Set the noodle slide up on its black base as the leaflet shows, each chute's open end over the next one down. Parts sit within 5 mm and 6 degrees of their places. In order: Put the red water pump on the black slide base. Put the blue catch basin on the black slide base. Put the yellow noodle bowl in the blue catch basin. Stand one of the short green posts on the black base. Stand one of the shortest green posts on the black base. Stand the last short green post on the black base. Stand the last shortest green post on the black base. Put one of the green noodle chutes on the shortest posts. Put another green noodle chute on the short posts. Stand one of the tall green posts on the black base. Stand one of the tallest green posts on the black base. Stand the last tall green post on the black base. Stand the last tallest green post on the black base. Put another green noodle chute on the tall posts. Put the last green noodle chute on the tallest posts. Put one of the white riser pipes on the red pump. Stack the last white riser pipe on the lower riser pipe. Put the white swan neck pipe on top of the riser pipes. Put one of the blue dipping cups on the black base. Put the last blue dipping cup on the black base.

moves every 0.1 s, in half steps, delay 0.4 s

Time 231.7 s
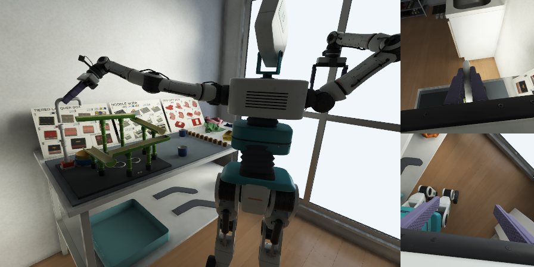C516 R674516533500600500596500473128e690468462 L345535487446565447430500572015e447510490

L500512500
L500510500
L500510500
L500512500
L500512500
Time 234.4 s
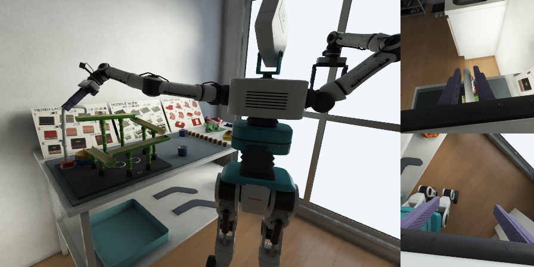C516 R673516533500600500596500473128e690468462 L345541487446565447430501572030e447512489

L536488568511512487527e502496501
L552504582515516484500e500506494
L559520591516518481500e500512496
L564528589515520478500
L569532589515520478500e500506494
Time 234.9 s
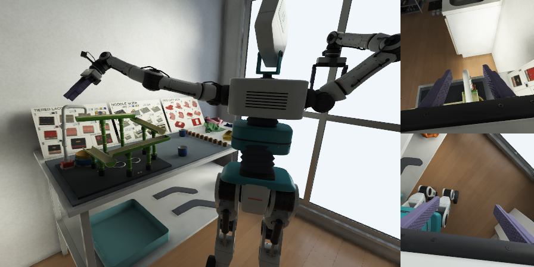C516 R673516533500600500596500473128e690468462 L349530493446569452433500574081e448507491

L575534583516520476500e505490487
L579536580515520473500e510478487
L583536573515522473500e510472487
L589536569513522471500e515470482
L594534562512522470500e509482488
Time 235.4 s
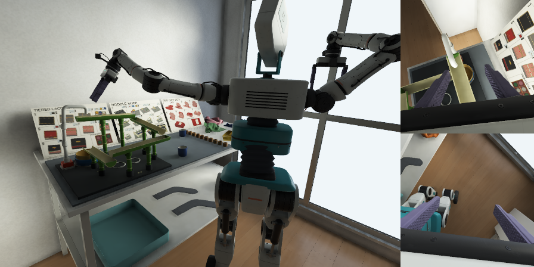C516 R673516533500600500596500473128e690468462 L369537520455585474450500587082e448508488

L596534557512522470500e504498489
L597536548512522470500e506498485
L603536540510522469500e506500485
L605534532508522469500e501514487
L608534527506522468500e498526489
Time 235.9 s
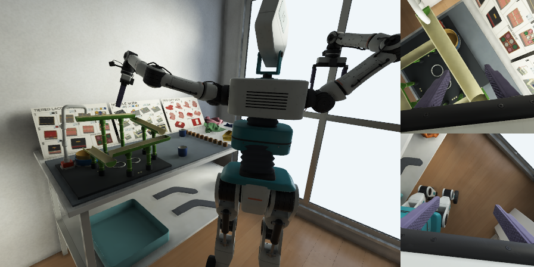C516 R674516533500600500596500473128e690468462 L394547539475596491470501595082e451503484

L609534517504522467500e498528489
L610534508504520467500
L611538502502520468500
L607544496501520470500
L597556493499518474500e503534482
